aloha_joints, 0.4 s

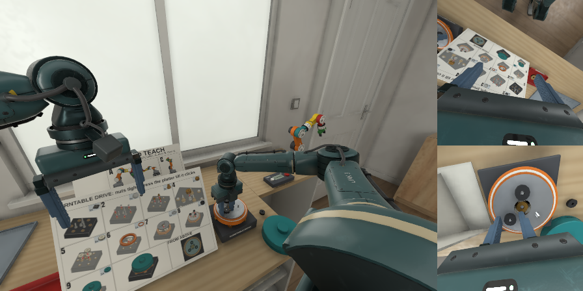R joints 79 73 -93 100 85 -77 -142, 427 -404 91, 0 0 -100, -19 -98 0, 36. L joints 110 2 -82 78 -72 102 -100, 412 -65 356, 0 0 -100, 0 100 0, 110. Torso joints 391. Base. Camera 98 -62 574, 68 -62 -40, -67 -74 0
[1.924, 0.033, -1.436, 1.365, -1.249, 1.777, -1.750, 1.00, 1.383, 1.278, -1.619, 1.739, 1.478, -1.352, -2.477, 0.33, 0.391, 0.000, 0.000, 0.000]

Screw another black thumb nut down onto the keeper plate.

[1.924, 0.033, -1.436, 1.365, -1.249, 1.777, -1.750, 1.00, 1.368, 1.278, -1.601, 1.737, 1.476, -1.359, -2.930, 0.18, 0.391, 0.000, 0.000, 0.000]
